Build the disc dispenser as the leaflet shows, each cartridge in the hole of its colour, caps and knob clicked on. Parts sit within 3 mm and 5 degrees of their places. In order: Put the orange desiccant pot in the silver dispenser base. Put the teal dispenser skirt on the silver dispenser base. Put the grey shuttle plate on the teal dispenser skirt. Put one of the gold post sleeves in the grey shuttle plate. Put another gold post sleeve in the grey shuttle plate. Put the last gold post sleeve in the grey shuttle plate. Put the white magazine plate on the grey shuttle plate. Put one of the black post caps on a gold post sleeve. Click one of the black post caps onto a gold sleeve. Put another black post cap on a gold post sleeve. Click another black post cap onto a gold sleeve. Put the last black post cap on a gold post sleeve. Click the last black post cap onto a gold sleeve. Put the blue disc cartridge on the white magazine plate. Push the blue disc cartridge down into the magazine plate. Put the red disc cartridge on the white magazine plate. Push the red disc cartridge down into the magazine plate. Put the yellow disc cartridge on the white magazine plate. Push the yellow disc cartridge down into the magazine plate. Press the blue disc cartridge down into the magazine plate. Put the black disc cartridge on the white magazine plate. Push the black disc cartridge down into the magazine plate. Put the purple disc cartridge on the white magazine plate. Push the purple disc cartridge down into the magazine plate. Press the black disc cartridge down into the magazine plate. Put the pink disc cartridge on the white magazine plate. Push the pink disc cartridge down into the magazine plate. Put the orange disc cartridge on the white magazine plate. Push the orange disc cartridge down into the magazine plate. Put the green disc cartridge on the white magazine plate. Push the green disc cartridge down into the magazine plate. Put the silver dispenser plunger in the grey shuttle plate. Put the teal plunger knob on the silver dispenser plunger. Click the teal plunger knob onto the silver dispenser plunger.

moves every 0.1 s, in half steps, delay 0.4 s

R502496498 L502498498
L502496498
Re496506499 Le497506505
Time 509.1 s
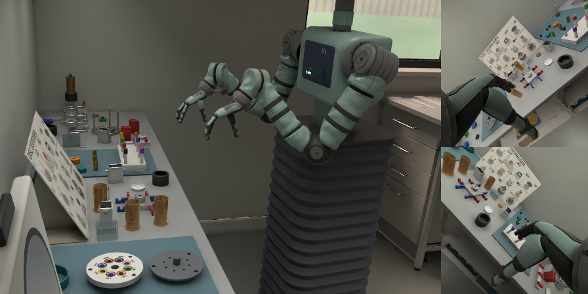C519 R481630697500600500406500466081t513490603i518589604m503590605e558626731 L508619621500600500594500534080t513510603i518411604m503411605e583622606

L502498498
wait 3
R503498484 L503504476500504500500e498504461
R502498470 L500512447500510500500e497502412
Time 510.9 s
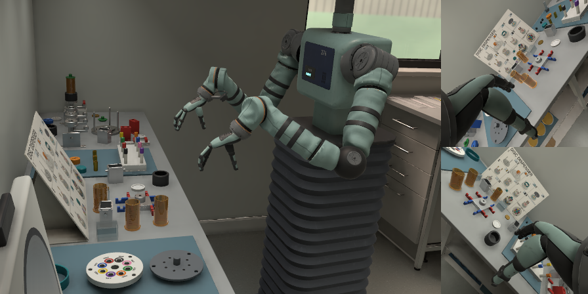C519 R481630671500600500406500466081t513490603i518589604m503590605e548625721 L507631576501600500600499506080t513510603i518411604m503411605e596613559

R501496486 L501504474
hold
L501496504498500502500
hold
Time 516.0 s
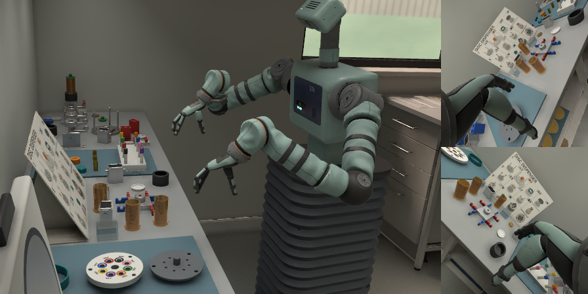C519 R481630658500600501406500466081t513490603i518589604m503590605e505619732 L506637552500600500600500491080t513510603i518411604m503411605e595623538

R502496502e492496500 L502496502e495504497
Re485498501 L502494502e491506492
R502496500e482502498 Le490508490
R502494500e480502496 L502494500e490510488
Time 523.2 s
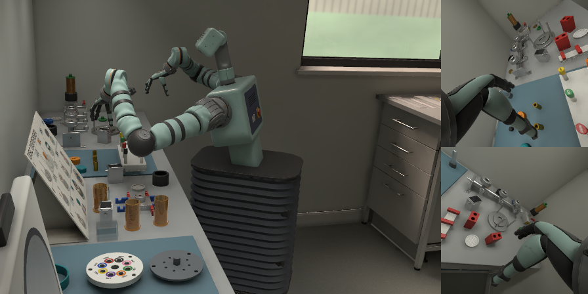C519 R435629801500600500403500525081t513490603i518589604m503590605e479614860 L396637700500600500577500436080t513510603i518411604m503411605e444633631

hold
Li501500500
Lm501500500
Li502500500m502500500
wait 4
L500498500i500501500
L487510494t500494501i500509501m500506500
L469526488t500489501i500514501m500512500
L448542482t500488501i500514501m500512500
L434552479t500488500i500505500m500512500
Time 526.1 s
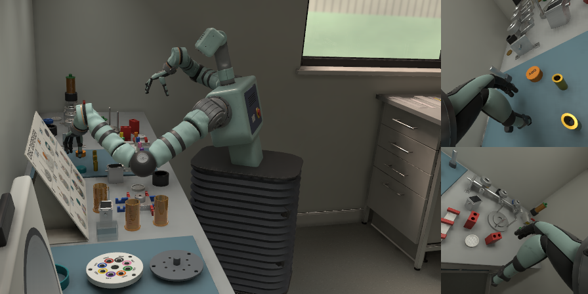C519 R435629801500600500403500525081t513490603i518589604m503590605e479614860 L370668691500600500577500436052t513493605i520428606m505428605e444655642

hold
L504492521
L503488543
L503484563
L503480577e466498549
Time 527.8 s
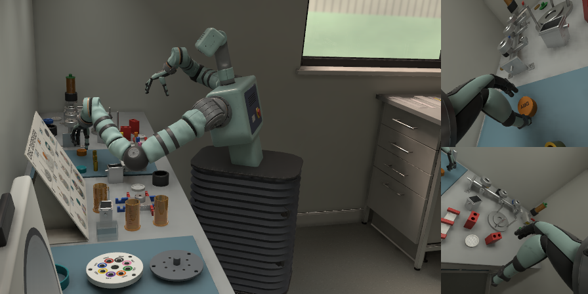C519 R435629801500600500403500525081t513490603i518589604m503590605e479614860 L370668715500600500576500435052t513493605i520428606m505428605e436656655

L502510500
hold
L504498500
hold
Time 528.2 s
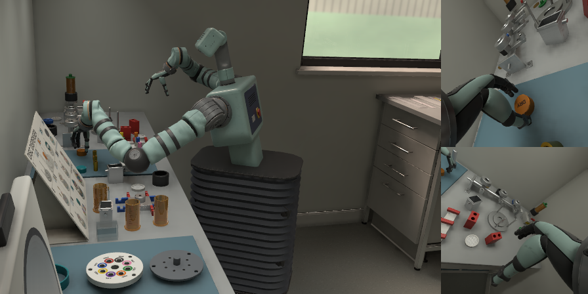C519 R435630801500600500403500525081t513490603i518589604m503590605e479614860 L370671715500600500576500435052t513493605i520428606m505428605e437658655

L502496500t500498500i500502500m500503500
Lt500492500i500507500m500508500
Lt500489500i500511500m500511500
Lt500499500i500500499m500501500
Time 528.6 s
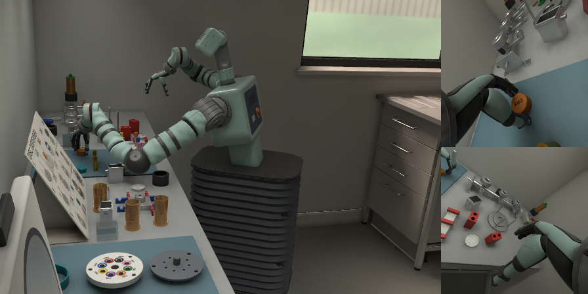C519 R435629801500600500403500525081t513490603i518589604m503590605e479614860 L370673715500600500576500435052t513493605i520428606m505428605e438659655

Lt500495499i500503499m500503499
Lt500501500i500505500m500504500
Lt500496499i500504500m500503500
Lt500492499i500504500m500503500
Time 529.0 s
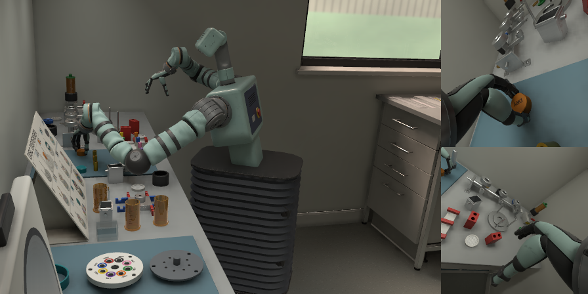C519 R435629801500600500403500525081t513490603i518589604m503590605e479614860 L370673715500600500576500435039t513487605i520435606m505435605e438659655

L502492500t501486497i499504499m500504498
L502474500t501488498
L502450502t501488498i499507499m500506499
L503424510m500507499e473466511
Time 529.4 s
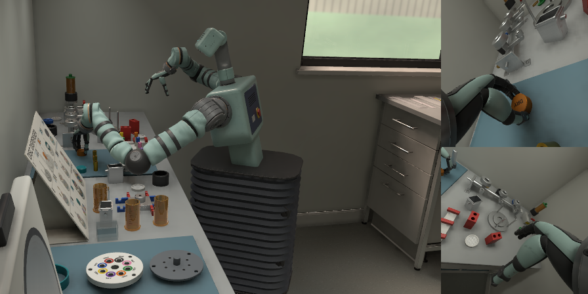C519 R435629801500600500403500525081t513490603i518589604m503590605e479614860 L370673715500600500576500435035t513486605i520438605m505438605e438659655

L504406519e466454520
L504404535
L504410551500498500500
L507424567
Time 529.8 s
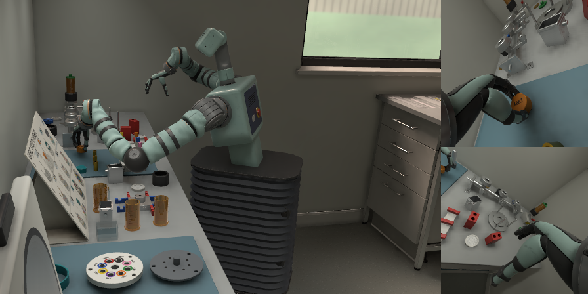C519 R435629801500600500403500525081t513490603i518589604m503590605e479614860 L370668715500600500576500435033t513483604i520437605m505438605e436656655

L507438581
L508456591
L509470596e479480582
L509482600
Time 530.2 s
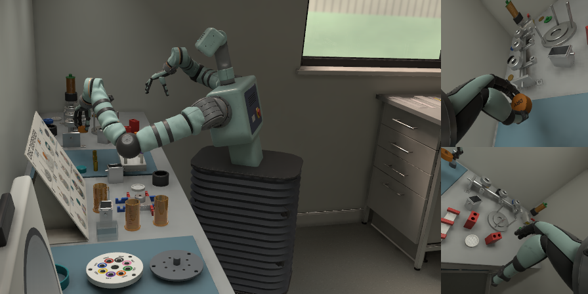C519 R435629801500600500403500525081t513490603i518589604m503590605e479614860 L371648723500600500577500436032t513484604i520438605m505439605e428644660

L509492602
L509500600
L509504600
L509506602
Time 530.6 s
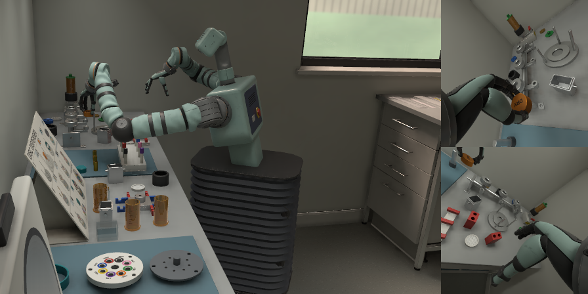C519 R435630801500600500403500525081t513490603i518589604m503590605e479614860 L372639742501600499577499436032t513484604i520438605m505439605e421636676

L509508600
L509508600
L509510600
L507518597
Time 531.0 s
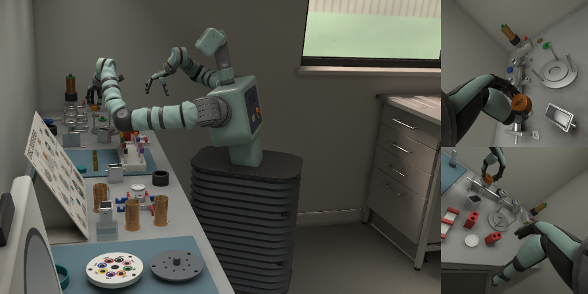C519 R435630801500600500403500525081t513490603i518589604m503590605e479614860 L373639765501600499577499436032t513484604i520438605m505439605e420631694

L506530587
L506552557
L503572525
L502580504
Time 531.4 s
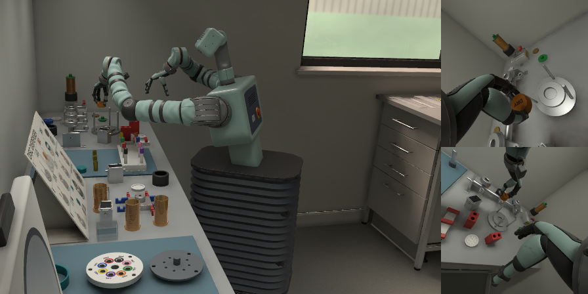C519 R435630801500600500403500525081t513490603i518589604m503590605e479614860 L375641788501600499577499436032t513484604i520438605m505439605e424626713

L502574498
L502556496
L502538496
L502522496
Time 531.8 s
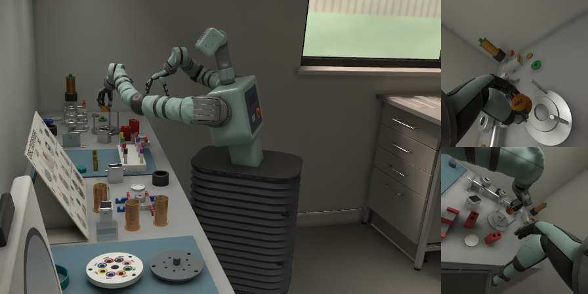C519 R435630801500600500403500525081t513490603i518589604m503590605e479614860 L376652802501600499577499436032t513484604i520438605m505439605e430625725

L502512496
L502506496
hold
L502498496
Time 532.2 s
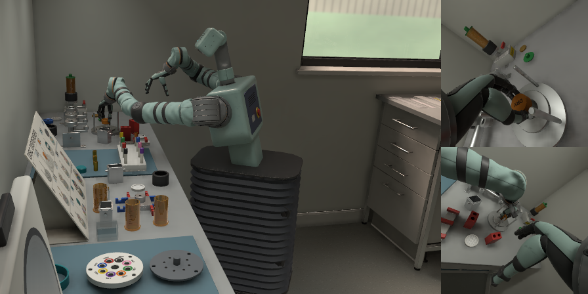C519 R435630801500600500403500525081t513490603i518589604m503590605e479614860 L375666803500600500577500436032t513484604i520438605m505439605e431633724

hold
hold
L504496496
hold
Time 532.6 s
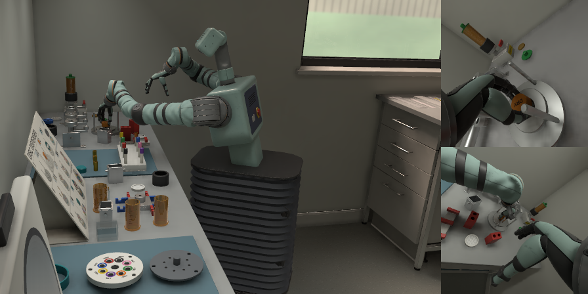C519 R435630801500600500403500525081t513490603i518589604m503590605e479614860 L375668803500600500577500436032t513484604i520438605m505439605e431634724

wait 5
L503502494502500500500
L503508494
L503510494
L502510496
L504506498
